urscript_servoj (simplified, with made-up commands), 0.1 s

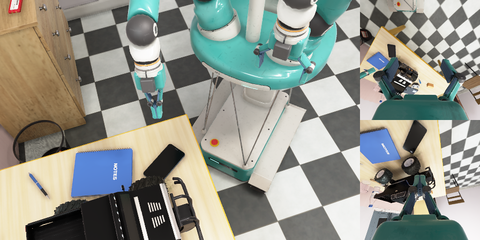R joints -19 34 77 -14 56 -4, 594 -55 283, 28 22 -93, -46 88 7, 0. L joints -18 12 79 -19 96 17, 430 206 413, 0 0 -100, 0 100 0, 96. Torso joints 503. Camera 1002 326 1083, -43 -33 -84, -50 86 -8
right: servoj([-0.3364, 0.5987, 1.3522, -0.2455, 0.9690, -0.0670])
right: rq_move(255)
left: servoj([-0.3132, 0.2026, 1.3741, -0.3343, 1.6687, 0.2944])
left: rq_move(0)
set_torso([0.503])

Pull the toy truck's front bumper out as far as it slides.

right: servoj([-0.3309, 0.6971, 1.2887, -0.1984, 0.8596, -0.2014])
left: servoj([-0.3131, 0.2030, 1.3735, -0.3338, 1.6696, 0.2942])
